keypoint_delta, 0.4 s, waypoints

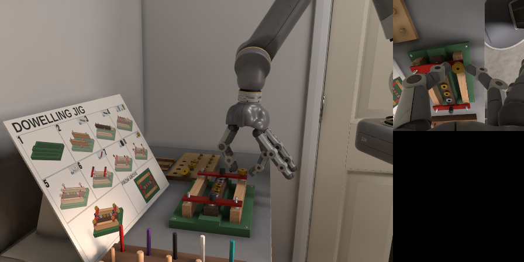R 131 294 852, -3 100 1, 91 3 -42, 31, tips 0 -28 176, 30 124 157, 0 26 178, -30 124 157. Base. Camera 1243, 0 23 97, 100 -2 0

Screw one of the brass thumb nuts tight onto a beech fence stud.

R501500500503500497495500501t500503500i500500500m500497500r500500501 B500500500
